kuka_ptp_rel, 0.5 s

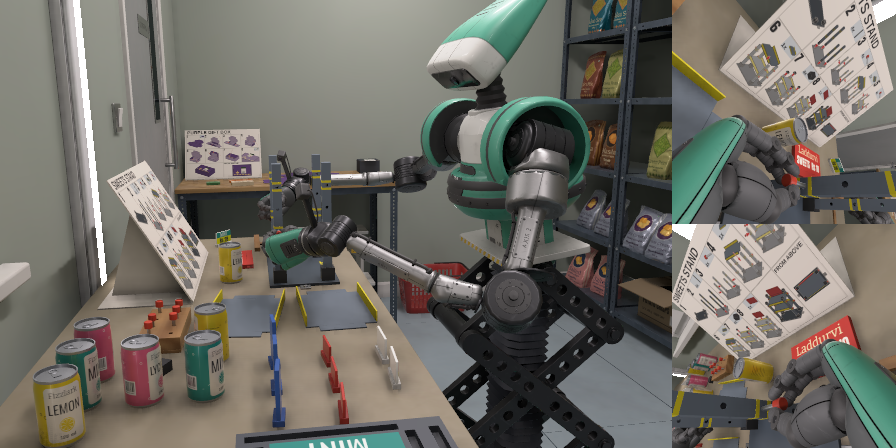R joints 18 64 -8 86 131 -60 29, 525 -315 950, -4 99 -9, 91 0 -42, 6, tips 15 36 123, 24 55 125, 6 57 125, -10 43 57, -22 42 51. L joints 25 27 -25 110 67 -43 78, 528 -10 948, -1 -100 -2, -90 0 43, 6, tips 15 -35 124, 24 -55 126, 6 -55 125, -10 -43 56, -22 -42 51. Torso joints 221. Base. Camera 588 1252 1229, -14 -97 -20, -99 15 -2

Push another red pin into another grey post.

R: PTP_REL {A1 -0.44, A2 -0.24, A3 -0.50, A4 2.60, A5 -0.98, A6 2.28, A7 1.46}
R: GRIP(0.0)
R: SET_thumb({thumb_x -0.8, thumb_y -4.8, thumb_z 2.1})
R: SET_index({index_x 0.5, index_y 1.9, index_z 1.1})
R: SET_middle({middle_x 0.1, middle_y 2.5, middle_z 1.5})
L: PTP_REL {A1 0.77, A2 -1.99, A3 -1.58, A4 -0.27, A5 -3.29, A6 0.10, A7 2.01}
L: GRIP(0.0)
L: SET_thumb({thumb_x -0.7, thumb_y 5.0, thumb_z 2.0})
L: SET_index({index_x 1.5, index_y -4.2, index_z 2.2})
L: SET_middle({middle_x 0.0, middle_y -1.5, middle_z 1.1})
